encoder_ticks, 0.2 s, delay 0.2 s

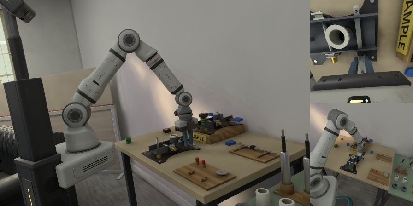R joints 43 39 111 -1 31 71, 424 -339 40, -2 0 -100, 92 -39 -2, 19. Torso joints 544. Base. Camera -552 -961 417, 77 63 -13, 61 -78 -14
2534,2489,3307,2037,2406,2854,19,544,0,0,2048

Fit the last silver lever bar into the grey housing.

2533,2461,3307,2037,2434,2851,19,545,0,0,2048
